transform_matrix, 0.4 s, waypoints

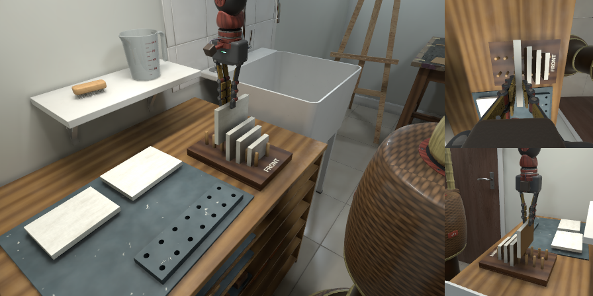R 609 84 953, -1 2 -100, -98 -17 1, 15. Base. Camera 42 613 1310, 62 -55 -56, -67 -75 -1
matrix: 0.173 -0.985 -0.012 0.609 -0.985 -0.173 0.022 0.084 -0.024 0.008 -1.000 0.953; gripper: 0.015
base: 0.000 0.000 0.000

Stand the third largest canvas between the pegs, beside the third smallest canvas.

matrix: 0.173 -0.985 -0.014 0.609 -0.983 -0.173 0.065 0.084 -0.066 0.003 -0.998 0.934; gripper: 0.000
